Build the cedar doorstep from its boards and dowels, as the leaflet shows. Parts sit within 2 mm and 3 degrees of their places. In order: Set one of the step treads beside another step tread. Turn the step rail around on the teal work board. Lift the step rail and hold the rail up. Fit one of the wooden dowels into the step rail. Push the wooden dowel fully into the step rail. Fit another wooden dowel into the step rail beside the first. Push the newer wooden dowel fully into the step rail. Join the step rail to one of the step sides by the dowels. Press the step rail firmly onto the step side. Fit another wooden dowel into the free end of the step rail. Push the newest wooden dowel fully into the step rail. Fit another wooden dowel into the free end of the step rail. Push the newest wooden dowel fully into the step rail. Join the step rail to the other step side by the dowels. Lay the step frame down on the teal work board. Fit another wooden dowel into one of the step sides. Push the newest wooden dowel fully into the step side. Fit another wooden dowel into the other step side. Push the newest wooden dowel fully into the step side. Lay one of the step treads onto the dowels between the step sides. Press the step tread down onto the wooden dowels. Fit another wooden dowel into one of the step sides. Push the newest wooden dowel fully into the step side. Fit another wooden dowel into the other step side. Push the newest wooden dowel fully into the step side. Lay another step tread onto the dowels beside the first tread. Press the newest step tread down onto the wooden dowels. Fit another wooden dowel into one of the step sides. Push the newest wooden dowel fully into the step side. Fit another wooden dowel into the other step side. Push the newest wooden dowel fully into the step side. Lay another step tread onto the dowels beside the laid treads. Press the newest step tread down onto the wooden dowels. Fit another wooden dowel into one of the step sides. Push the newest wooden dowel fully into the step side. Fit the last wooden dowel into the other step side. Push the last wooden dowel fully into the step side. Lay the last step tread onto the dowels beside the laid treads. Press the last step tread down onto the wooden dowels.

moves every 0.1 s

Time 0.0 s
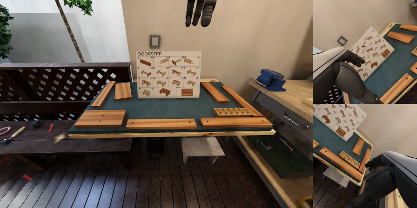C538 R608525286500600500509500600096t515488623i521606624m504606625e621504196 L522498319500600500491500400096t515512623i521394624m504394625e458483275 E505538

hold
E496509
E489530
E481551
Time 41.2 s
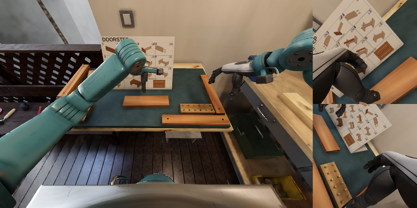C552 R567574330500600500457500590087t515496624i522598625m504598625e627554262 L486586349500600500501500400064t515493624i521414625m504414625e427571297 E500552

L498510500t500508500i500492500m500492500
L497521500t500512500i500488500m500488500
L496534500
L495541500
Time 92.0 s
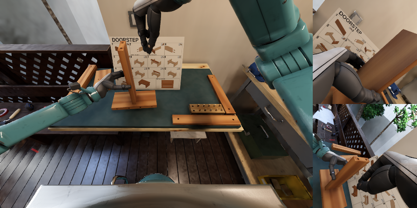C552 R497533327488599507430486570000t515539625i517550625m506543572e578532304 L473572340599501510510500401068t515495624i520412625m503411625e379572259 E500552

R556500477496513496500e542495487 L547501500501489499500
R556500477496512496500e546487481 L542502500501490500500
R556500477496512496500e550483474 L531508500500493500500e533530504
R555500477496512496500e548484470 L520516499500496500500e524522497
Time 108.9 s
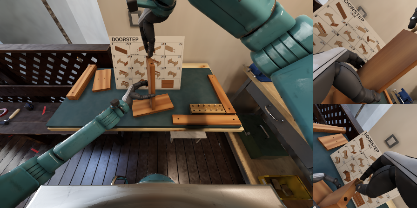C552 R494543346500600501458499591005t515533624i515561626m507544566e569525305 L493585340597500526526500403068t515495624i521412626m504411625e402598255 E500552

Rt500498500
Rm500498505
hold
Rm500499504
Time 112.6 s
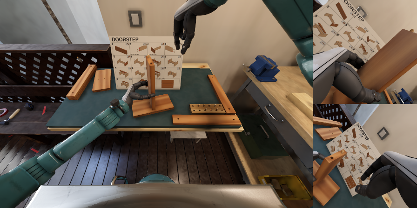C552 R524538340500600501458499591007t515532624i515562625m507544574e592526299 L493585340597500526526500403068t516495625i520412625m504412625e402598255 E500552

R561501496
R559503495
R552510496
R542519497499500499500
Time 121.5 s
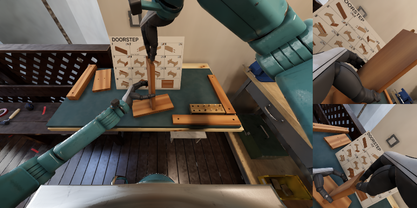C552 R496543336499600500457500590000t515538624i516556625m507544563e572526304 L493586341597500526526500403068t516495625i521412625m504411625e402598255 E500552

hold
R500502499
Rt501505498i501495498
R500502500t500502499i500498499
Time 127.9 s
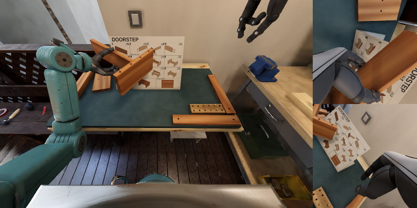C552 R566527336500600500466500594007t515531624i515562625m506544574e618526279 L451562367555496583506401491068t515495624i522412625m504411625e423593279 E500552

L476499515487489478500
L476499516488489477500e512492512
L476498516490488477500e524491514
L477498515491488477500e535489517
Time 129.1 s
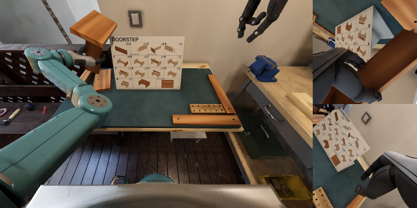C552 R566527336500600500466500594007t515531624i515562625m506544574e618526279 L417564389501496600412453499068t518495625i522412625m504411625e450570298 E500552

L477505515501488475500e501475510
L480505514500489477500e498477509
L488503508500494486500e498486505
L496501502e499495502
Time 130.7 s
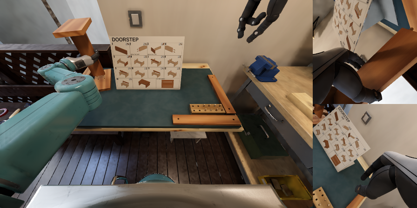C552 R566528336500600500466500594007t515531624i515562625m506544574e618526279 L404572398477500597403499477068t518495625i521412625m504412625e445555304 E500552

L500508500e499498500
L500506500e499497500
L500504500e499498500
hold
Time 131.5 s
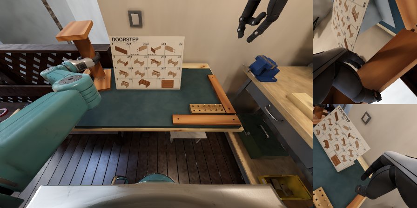C552 R566527336500600500466500594007t515531624i515562625m506544574e618526279 L403575398477500597403499477068t517495625i521412625m504411625e444555304 E500552

Lt499455490
L501500500e500496501
Le499494501
L500500501
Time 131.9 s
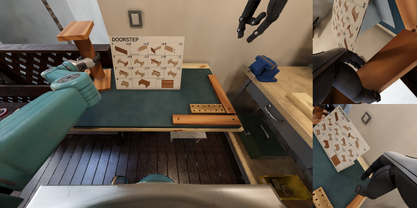C552 R566528336500600500466500594007t515531624i515562625m506544574e618526279 L404575398477500597403499477068t515495624i521412625m504411625e444554304 E500552

L500501501e498495501
L500502500e498494502
L500500501e499494501
L500500500e498495501
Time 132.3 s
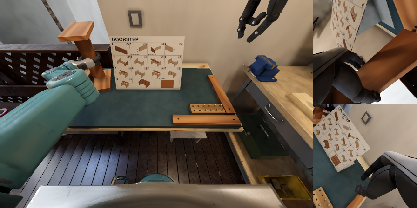C552 R566527336500600500466500594007t515531624i515562625m506544574e618526279 L403576398477500597403499477068t515495624i522412625m504411625e443552305 E500552

L500500500e499495500
Le499496500
hold
hold
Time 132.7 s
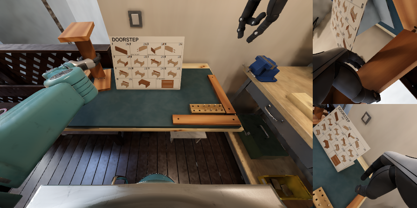C552 R566528336500600500466500594007t515531624i515562625m506544574e618526279 L404576399477500597403499477068t515495624i522412625m504411625e442550305 E500552

hold
hold
hold
L501500500t502455490
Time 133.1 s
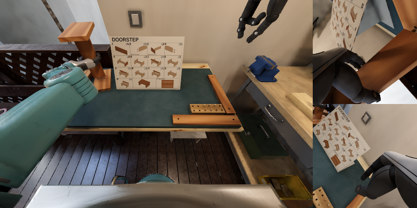C552 R566528336500600500466500594007t515531624i515562625m506544574e618526279 L404576399477500597403499477068t515495624i522412625m504411625e442550305 E500552

Le499494501
L501499500500499500500
L501498500e501493501
Le500494501
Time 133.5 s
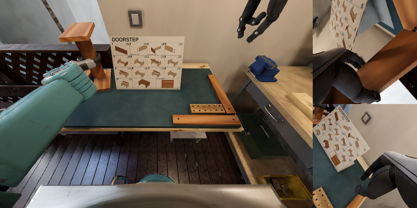C552 R566527336500600500466500594007t515531624i515562625m506544574e618526279 L404577399476500597403499476068t515495624i522412625m504411625e442548305 E500552

L501499499
L501499499e499494501
Le499493500
hold
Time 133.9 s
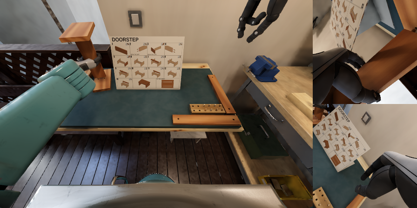C552 R566528336500600500466500594007t515531624i515562625m506544574e618526279 L404577399476500597403499476068t515495624i522412625m504411625e442546306 E500552

L501500500e499494500
L501500500500499500500
hold
hold
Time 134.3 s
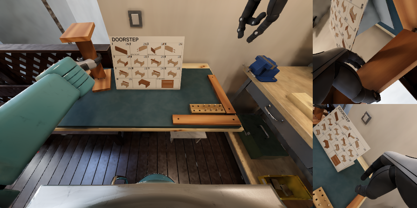C552 R566528336500600500466500594007t515531624i515562625m506544574e618526279 L404577398475500597403499475068t515495624i522412625m504411625e442544306 E500552

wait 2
Lt503454490
Le497496501
L500499500
Le496495501
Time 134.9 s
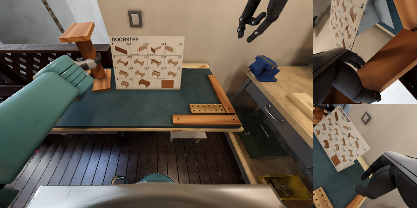C552 R566527336500600500466500594007t515531624i515562625m506544574e618526279 L404577399475500597403499475068t516495625i522412625m504411625e441543306 E500552

L500500500
Le496496501
L500500500
L500500500e495496501
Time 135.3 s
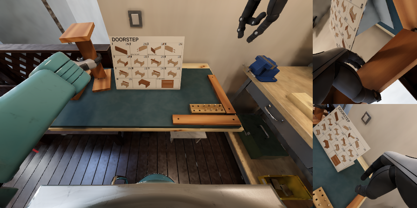C552 R566527336500600500466500594007t515531624i515562625m506544574e618526279 L404577399475500597403499475068t516495625i522412625m504411625e440542306 E500552

L500502500e493495501
L500502499e494496501
L500503499e497498500
L501503500e496500501
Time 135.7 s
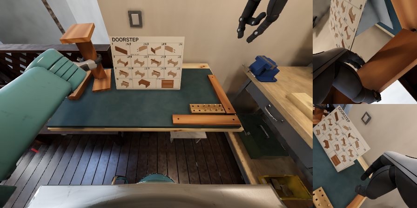C552 R566528336500600500466500594007t515531624i515562625m506544574e618526279 L404578399475500597403499475068t516495625i521412625m504411625e438540306 E500552

Le496499501
L500503500
hold
hold
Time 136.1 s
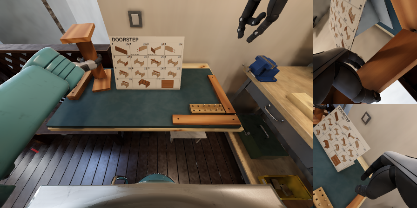C551 R566528336500600500466500594007t515531624i515562625m506544574e618526279 L404578399475500597403499475068t515495624i521412625m504411625e437539306 E500552

L500502500
L500501500e498497500
L500500500
L500499500
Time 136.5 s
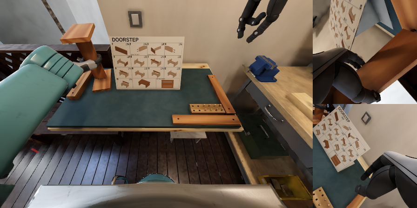C552 R566528336500600500466500594007t515531624i515562625m506544574e618526279 L404578399475500597403499475068t515495624i521412625m504411625e437539306 E500552

L500498500
L500496500e496494501
L500495500
L500495500
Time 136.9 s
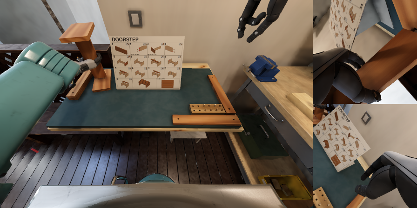C552 R566527336500600500466500594007t515531624i515562625m506544574e618526279 L404577399475500597403499475068t516495625i521412625m504411625e437537306 E500552

L501496500
L501496500
hold
hold
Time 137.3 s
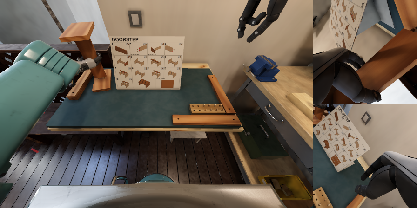C552 R566527336500600500466500594007t515531624i515562625m506544574e618526279 L404576399475500597403499475068t516495625i521412625m504411625e437536306 E500552

hold
hold
hold
hold
hold
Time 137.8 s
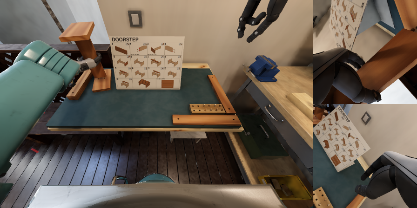C552 R566527336500600500466500594007t515531624i515562625m506544574e618526279 L404576399475500597403499475068t516495625i521412625m504411625e437536306 E500552

hold
hold
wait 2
L499499499
hold
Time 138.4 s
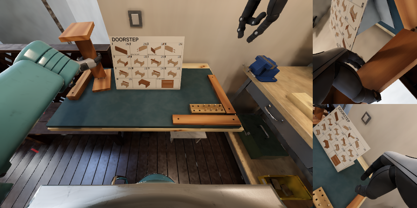C552 R566527336500600500466500594007t515531624i515562625m506544574e618526279 L404576399475500597403499475068t516495625i521412625m504411625e437536306 E500552

L499500499
L499500500t501454490m501516497
hold
L499499500
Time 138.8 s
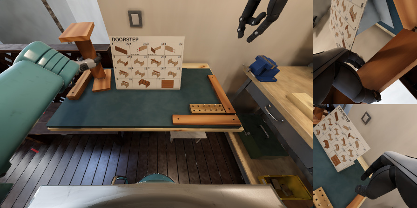C552 R566527336500600500466500594007t515531624i515562625m506544574e618526279 L404576399475500597403499475068t516495625i522412626m505411625e436536306 E500552

hold
hold
hold
L500499499
hold
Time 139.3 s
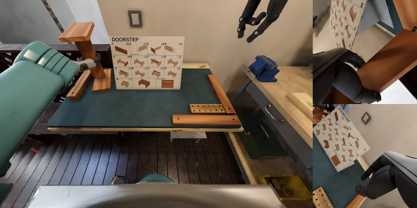C552 R566527336500600500466500594007t515531624i515562625m506544574e618526279 L404576399475500597403499475068t516495625i522412626m505411625e436536306 E500552

hold
hold
hold
L501499500
L501500500
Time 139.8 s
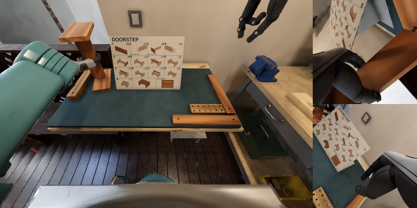C552 R566527336500600500466500594007t515531624i515562625m506544574e618526279 L404576399475500597403499475068t516495625i522412626m505411625e436536306 E500552

hold
L501500500
hold
L501500499
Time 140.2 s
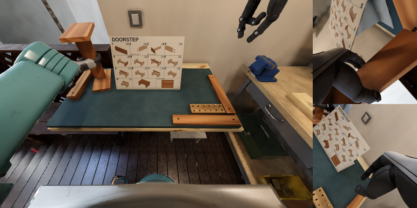C552 R566527336500600500466500594007t515531624i515562625m506544574e618526279 L404577399475500597403499475068t516495625i522412626m505411625e436536306 E500552

L500501499
L500502500
L500503500
L500503500
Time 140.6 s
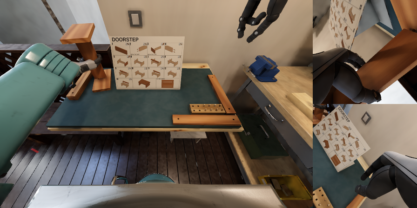C552 R566527336500600500466500594007t515531624i515562625m506544574e618526279 L404578399475500597403499475068t516495625i522412626m505411625e436537306 E500552

L500502500
hold
L500501499
hold
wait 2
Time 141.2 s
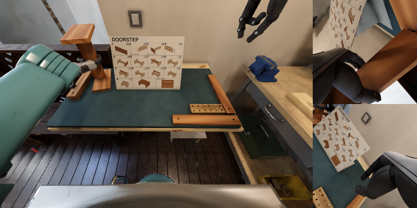C552 R566527336500600500466500594007t515531624i515562625m506544574e618526279 L404578399475500597403499475068t516495625i522412625m505411625e436538306 E500552

L501503500
L501505500
L500506500
L499507500
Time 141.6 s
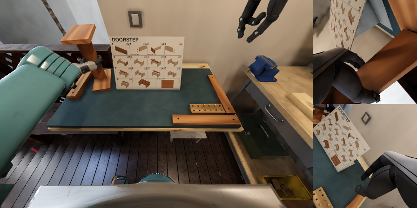C551 R566527336500600500466500594007t515531624i515562625m506544574e618526279 L404579399476499597403500476068t514495624i521412625m504411625e435539306 E500552

L499508500
L500508500
Lt505454490m500516497
hold
hold
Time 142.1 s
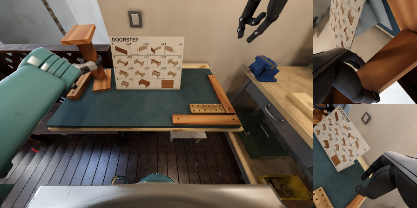C551 R566527336500600500466500594007t515531624i515562625m506544574e618526279 L404580399476499597403500476068t513495624i520412625m503411625e435540306 E500552

L500497500
L500486500
L501475501
L501466500e502474500
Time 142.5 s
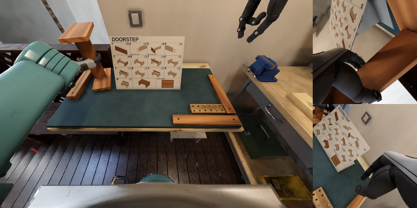C552 R566528336500600500466500594007t515531624i515562625m506544574e618526278 L404577398476501597403499476068t517495625i522412625m504412625e437535306 E500552

L501468499e500472498
L500475500e500479498
L501486500
L501494500
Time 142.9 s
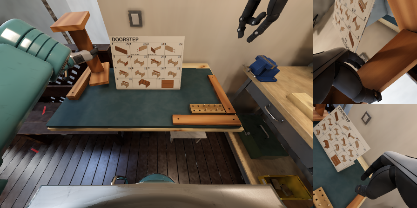C552 R566527336500600500466500594007t515531624i515562625m506544574e618526279 L404565398475500597403499475068t518495625i522412625m504412625e438526305 E500552

hold
hold
hold
Lt499454490i499529496
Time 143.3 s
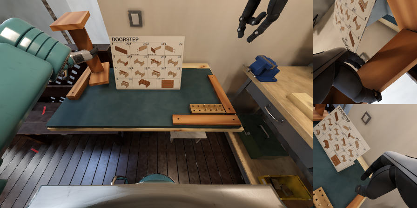C552 R566527336500600500466500594007t515531624i515562625m506544574e618526279 L404565398475500597403499475068t518495625i522412625m504412625e438526305 E500552

hold
hold
R500499499
R500496499e498498501 L500495499e501497499
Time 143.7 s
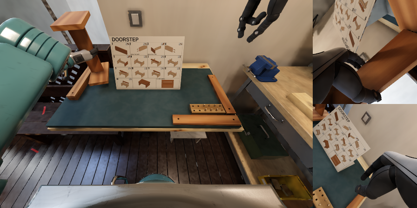C552 R566527336500600500466500594007t515531624i515562625m506544574e618526279 L404565398475500597403499475068t517495625i522412625m504411625e438526305 E500552

R500491499e497495502 L500489499e501494498
R501485498e496490502 L501482499e502489497
R501480498e495485502 L501478499e501486496
R500476499e494481502 L500474499501500500500e501483496
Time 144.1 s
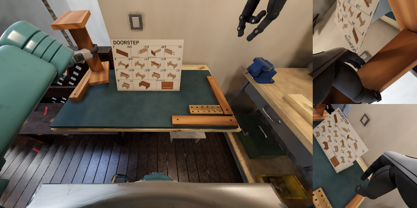C552 R566527337500600500466500594007t515531624i515562625m506544574e616528281 L404564400475500597403499475068t517495625i522412625m504411625e438528306 E500552

R500475499e494480502 L500473500e501481495
R500476499e495481501 L500476499e500483496
R500477500e496480500 L500475499e500482496
R501478500e497480499 L501476499e499482496
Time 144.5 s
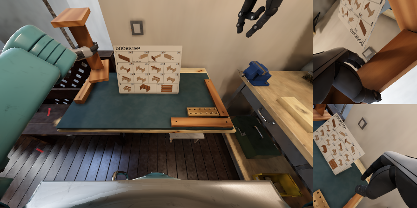C552 R566525340500600500466500594007t515531624i515562625m506544574e614528284 L404563403475499597403499475068t517495625i522412625m504411625e438529307 E500552

R501479499e497480499 L501478500e499482496
R500479499e497480499 L500478500e499482496
R500478499e497480500 L499478499e499481496
R500478500e497480500 L500477499e499482497
